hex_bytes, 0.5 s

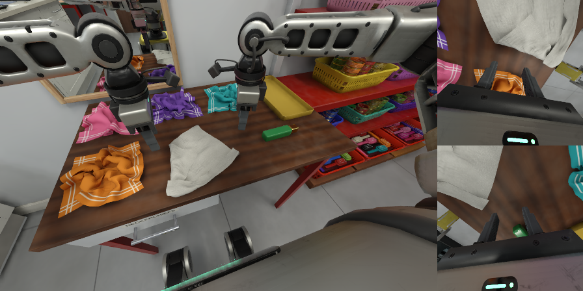R 70 287 342, 0 100 1, 9 -1 100, 48. L -169 277 256, 0 100 0, 35 0 -94, 50. Base. Head -17 50. Camera 1099, 0 77 64, 100 0 0

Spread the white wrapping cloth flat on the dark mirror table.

8646C483280B7FF9E69039A36A9844808800C418B2800800800800800
